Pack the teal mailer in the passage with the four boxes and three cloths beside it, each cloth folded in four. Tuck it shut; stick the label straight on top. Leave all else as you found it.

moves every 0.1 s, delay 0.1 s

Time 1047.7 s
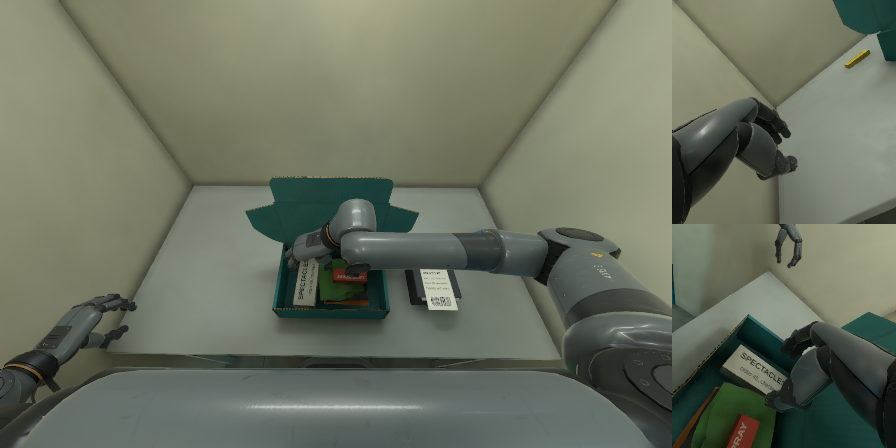C555 R485636313500600504400500504065t517506623i527588625m506588625r487540567e596583292 L377640280499594534500534406029t517476623i526430624m506430624r485430621e420575170 E500554

Re492536477
Re488538473
Re484537472
Re481536471
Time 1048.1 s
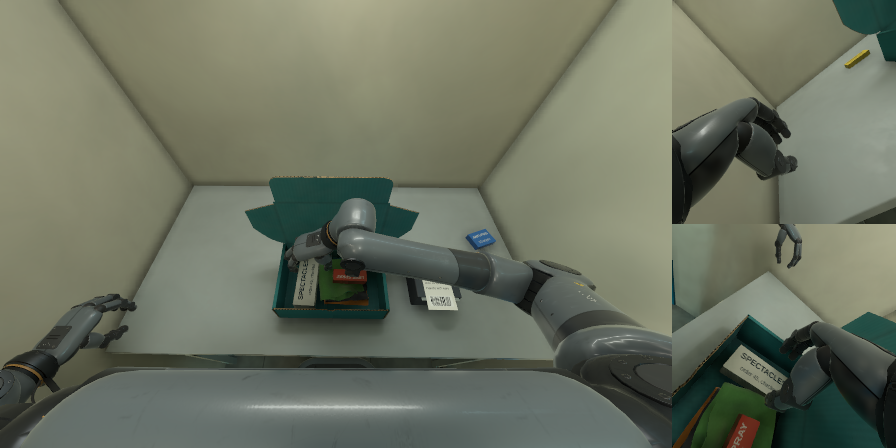C555 R484636313500600504400500504065t517506623i527588625m506588625r487540567e593596284 L376640280499594534500534406029t517476623i526430624m506430624r485430621e420575171 E500554

R500501499e477534470
Re474531469
R500501499500500499500e470529469
Re474520476
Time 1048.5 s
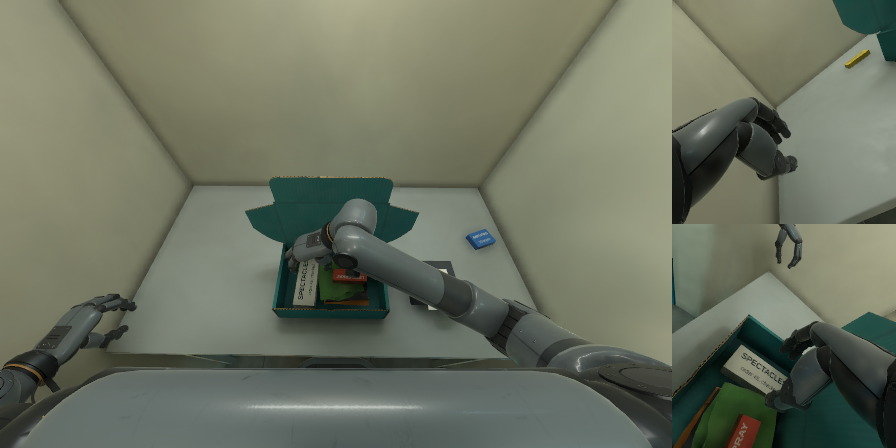C555 R484636313500600504400499504065t517506623i527588625m506588625r487540567e584611271 L376640280499594534500534406029t517476623i526430624m506430624r485430621e420575170 E500554

R500500500
R500499501500500500500
hold
R500500500
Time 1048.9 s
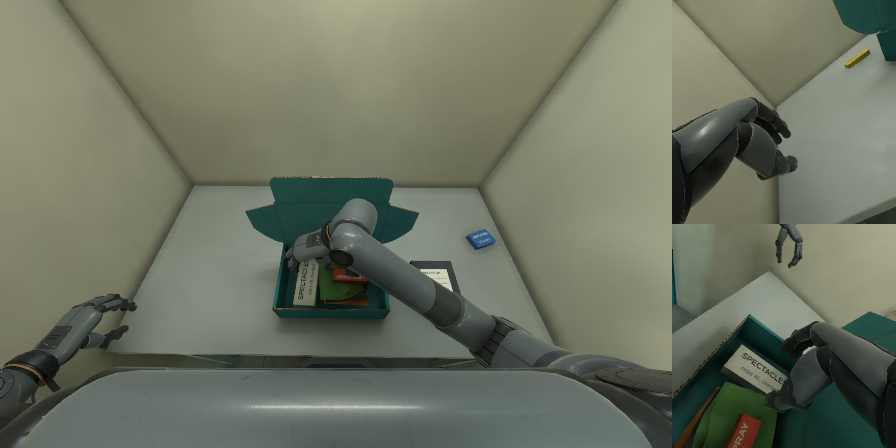C555 R485636313500600503400500504065t517506623i527588625m506588625r487540567e577616264 L377640280499594534500534406029t517476623i526430624m506430624r485430621e420575171 E500554

R501500499
R513499499
R530498500
R542497501500499500500e526496483
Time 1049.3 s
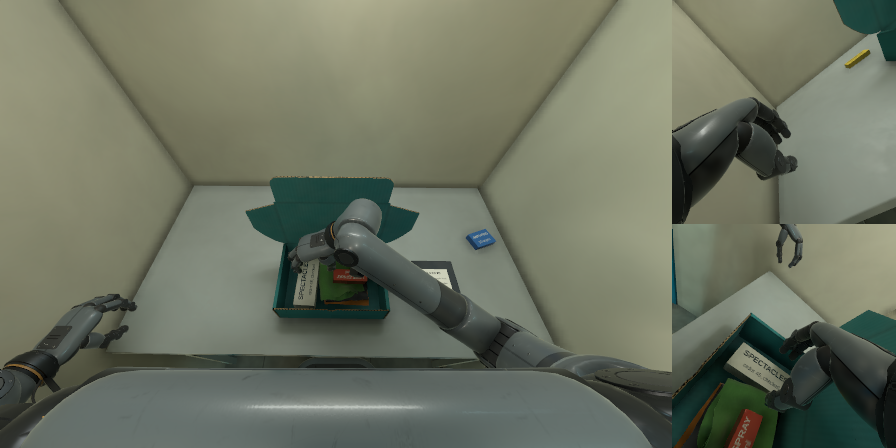C555 R489636313500600504400500504065t517506623i527588625m506588625r487540567e579615264 L377640280499594534500534406029t517476623i526430624m506430624r485430621e420575171 E500554

R545497501
R544497500
R543497500
R543497501500499499500
